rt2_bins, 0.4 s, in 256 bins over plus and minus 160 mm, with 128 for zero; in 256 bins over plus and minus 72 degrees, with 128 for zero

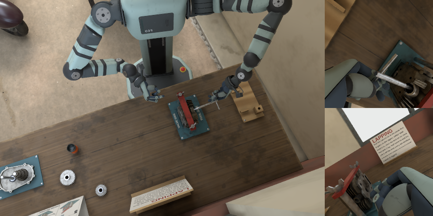R 378 -15 101, 28 94 -17, 96 -29 -1, 0, tips 17 37 67, 15 40 104, 5 37 62, -8 34 55. L 432 199 125, 18 -94 -29, -4 -30 95, 0, tips 12 -52 97, 18 -35 103, 4 -24 94, -9 -37 46. Base. Camera 834 -45 1335, -31 2 -95, 13 99 -2

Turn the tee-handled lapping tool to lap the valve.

0 128 127 128 128 128 128 255 128 128 128 128 128 128 128 128 128 128 128 128 133 126 135 120 213 151 255 128 128 128 128 128 128 128 128 128 128 128 128 128 128 128
